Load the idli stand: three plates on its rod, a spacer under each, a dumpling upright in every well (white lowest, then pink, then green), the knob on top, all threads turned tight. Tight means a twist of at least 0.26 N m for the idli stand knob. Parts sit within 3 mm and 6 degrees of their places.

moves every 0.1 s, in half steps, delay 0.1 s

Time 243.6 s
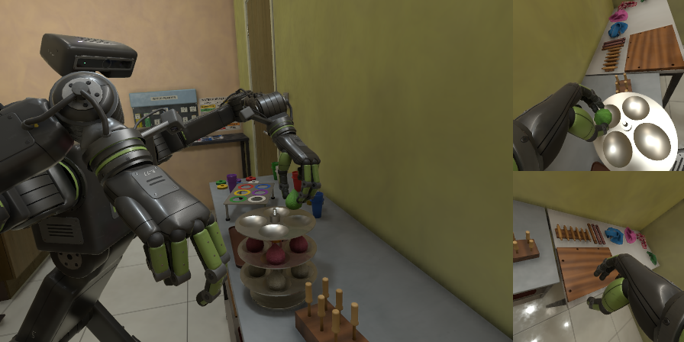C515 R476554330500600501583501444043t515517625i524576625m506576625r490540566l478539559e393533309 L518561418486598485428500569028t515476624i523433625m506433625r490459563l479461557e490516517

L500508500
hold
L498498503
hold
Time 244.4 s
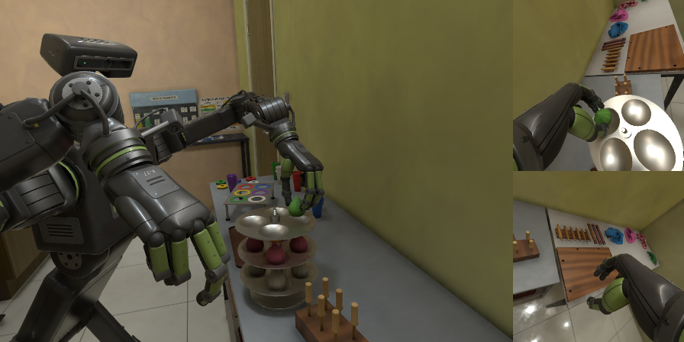C515 R476554330500600501583501444043t515517625i524576625m506576625r490540566l478539559e393533309 L518564415487598485428501569028t514476624i523433625m506433625r490459563l479461557e491517515

L498516503
L498514503
L499512502t500498500i500501500
L499506502t500499500m500501500
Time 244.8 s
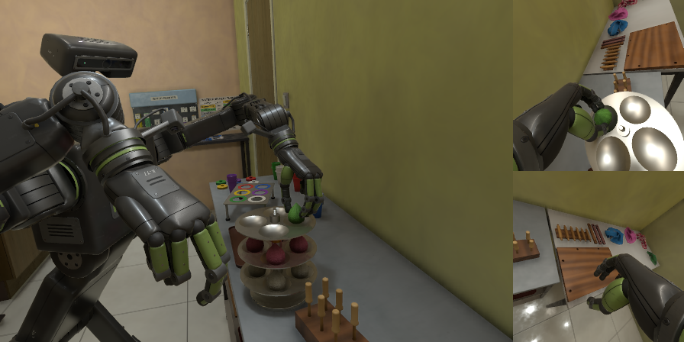C515 R476554330500600501583501444043t515517625i524576625m506576625r490540566l478539559e393533309 L518568415487598485427501569028t514476624i523433625m506433625r490459563l479461557e491519516

Lt500501500i500499500m500499500
L498498503t500503500i500496500m500496500
Lt500505500i500494500m500494500
Lt500505500i500493500m500492500r500500502l500500501
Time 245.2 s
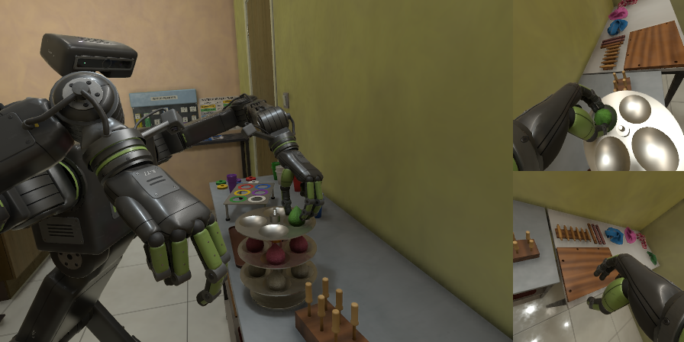C515 R476554330500600501583501444043t515517625i524576625m506576625r490540566l478539559e393533309 L518569415487598485427501569031t514478624i524432625m506432625r490459563l479461557e491520516

Li500495500l500500502
Lt501501500i500497500r500500502
Lr500500502l500500502
Li500499500
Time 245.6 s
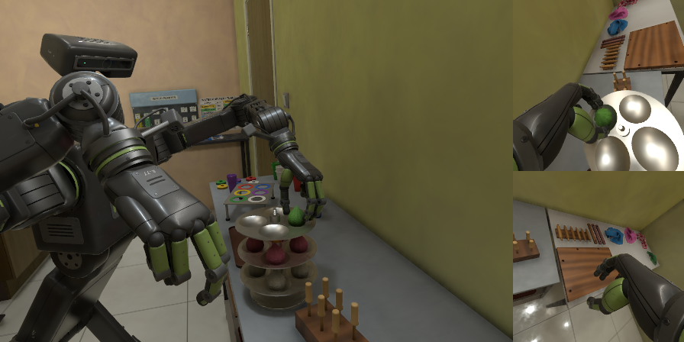C515 R476554330500600501583501444043t515517625i524576625m506576625r490540566l478539559e393533309 L518569415487598485427501569043t515482624i524425625m506424625r490460565l478461559e491520516

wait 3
L498482503e497486493
L499466506
L503458525501504498500
L510466549502510497500t500504500i500496500m500497500
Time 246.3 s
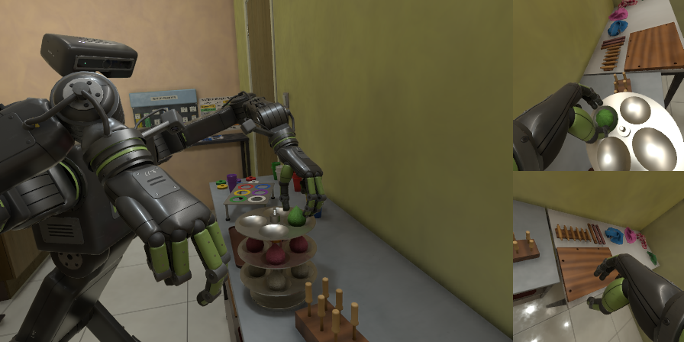C515 R476554330500600501583501444043t515517625i524576625m506576625r490540566l478539559e393533309 L518566416487598485427501569043t515482624i524424625m506424625r490460566l478461559e491518516

L517492574502516497500
L521524591505520496500
L523538599503522495500e478536569
L521538598503522495500
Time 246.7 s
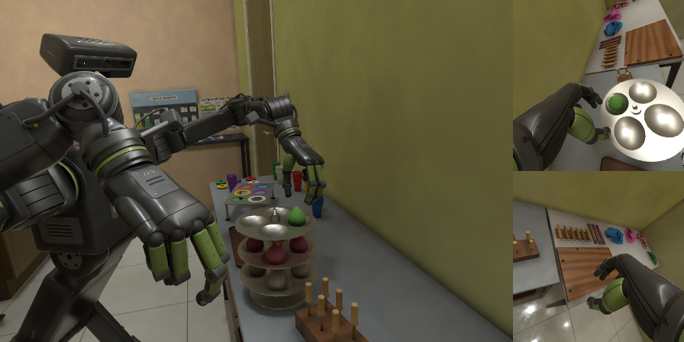C515 R476554330500600501583501444043t515517625i524576625m506576625r490540566l478539559e393533309 L522564430488599489435501576049t515485624i524421625m506421625r490460566l478461559e488521527

L519538597503522495500
L517538598506524494500
L501540595504524493500
L479542593504524493500
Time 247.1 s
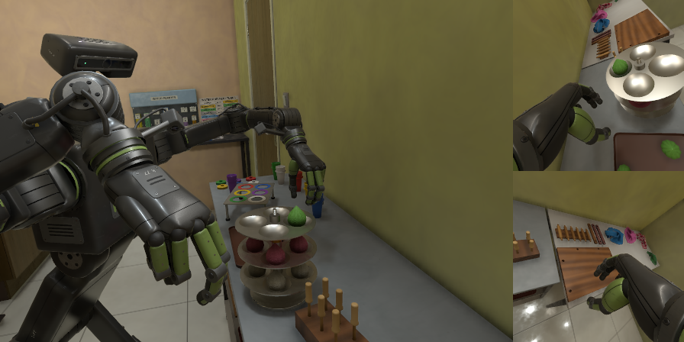C515 R476554330500600501583501444043t515517625i524576625m506576625r490540566l478539559e393533309 L526573451490599493449501586050t515486624i524420625m506421625r490460566l478461559e481530541

L454542584504524493500e447526561
L434538574503524492500e437518562
L424538565501522494500
L418538562503522495500
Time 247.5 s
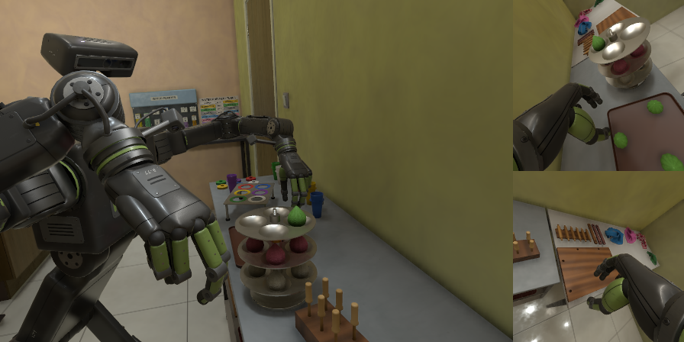C515 R476554331500600501583501444043t515517625i524576625m506576625r490540566l478539559e393533309 L518582469495600497465501594050t515486624i524420625m506421625r490460566l478461559e469536555

L418538562503522495500
L422538560503522495500
L428542554502520497500
L440546547502516497500
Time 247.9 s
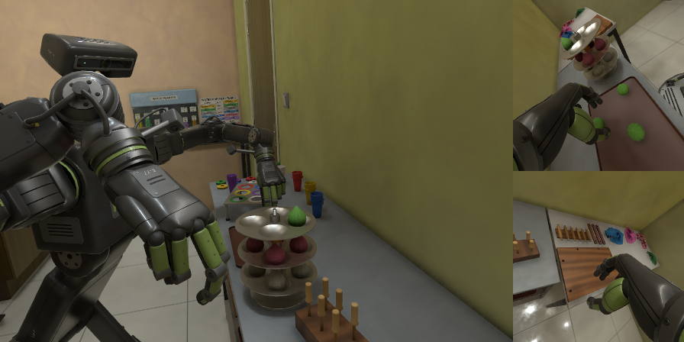C515 R476554331500600501583501444043t515517625i524576625m506576625r490540566l478539559e393533309 L501591483500600500480500598050t515486624i524420625m506421625r490460566l478461559e453541566

L463544529501510498500
L484536511
L496520502
L500506500500500500500
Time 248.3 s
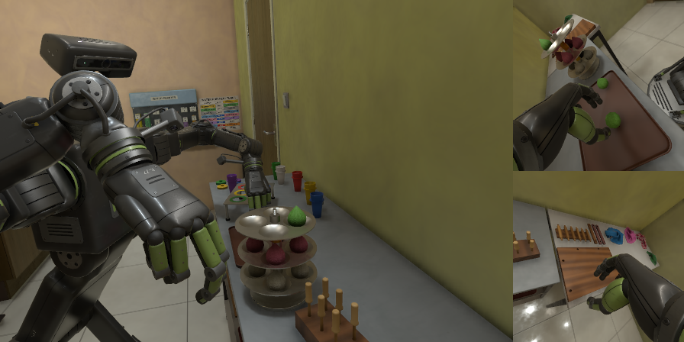C515 R476554331500600501583501444043t515517625i524576625m506576625r490540566l478539559e393533309 L492600489501600501488499599050t515486624i524420625m506421625r490460566l478461559e444542569

hold
hold
L500510500
L502526501
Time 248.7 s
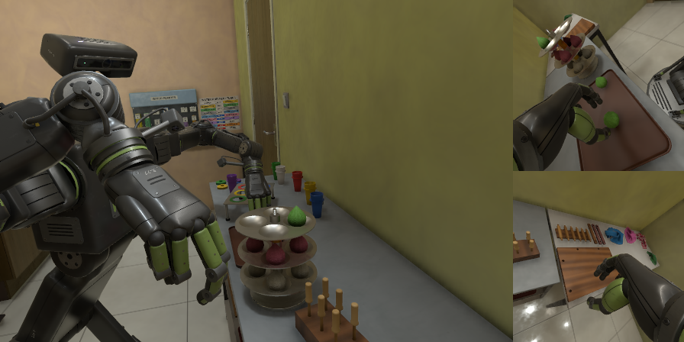C515 R476554331500600501583501444043t515517625i524576625m506576625r490540566l478539559e393533309 L493601489501600501489499599050t515486624i524420625m506421625r490460566l478461559e444543569

L502540501
L502544501
L499536502
L497524501
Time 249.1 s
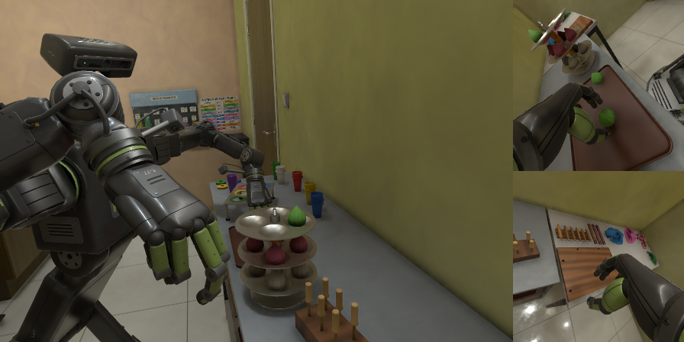C515 R476554331500600501583501444043t515517625i524576625m506576625r490540566l478539559e393533309 L493609489501600501489499599050t515486624i524420625m506421625r490460566l478461559e446543569

L498512499
hold
L499498502
L499498502t500494500i500505500m500505500
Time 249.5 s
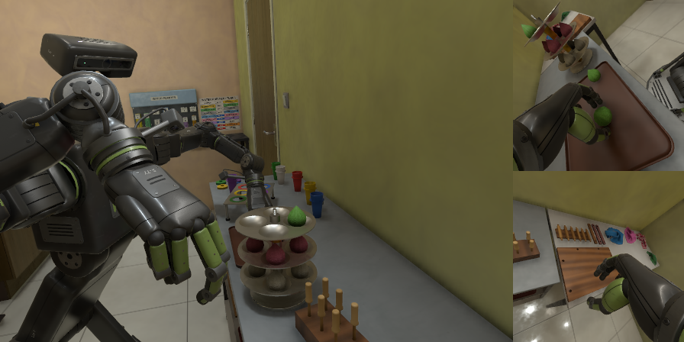C515 R476554331500600501583501444043t515517625i524576625m506576625r490540566l478539559e393533309 L493613489501600501489499599050t515486624i524420625m506421625r490460566l478461559e446544568

hold
Lt500494500i500505500m500505500
Lt500496500i500505500m500505500
Lt500496500i500505500m500505500
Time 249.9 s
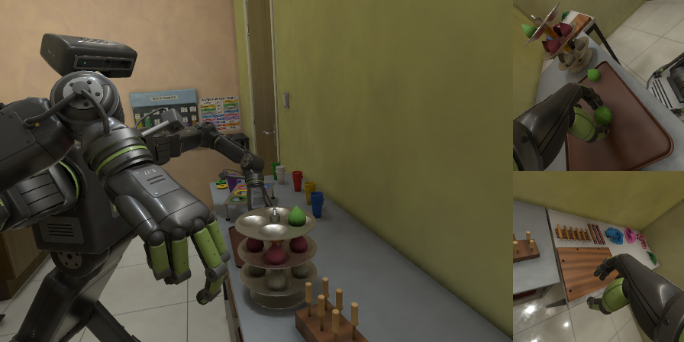C515 R476554331500600501583501444043t515517625i524576625m506576625r490540566l478539559e393533309 L493613489501600501489499599040t515480624i524425625m506426625r490460566l478461560e446544569

Lt500496500i500505500m500505500
Lt500496500i500505500m500505500
Lt500501500i500502500m501500500
Lt500497499m500501499r500500499l501500499
